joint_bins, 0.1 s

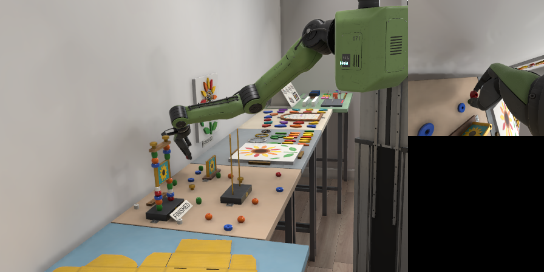R joints 21 44 56 -96 70, 355 -627 81, -37 7 -93, -20 -98 0, 8, tips 15 30 124, 15 63 126, 7 44 65, -10 42 57. Torso joints 785. Base. Camera 1208 870 554, -52 -83 -22, -84 54 -6

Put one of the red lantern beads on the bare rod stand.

128 128 128 128 128 0 128 128 128 128 128 128 128 128 128 128 128 128 136 128 128 128
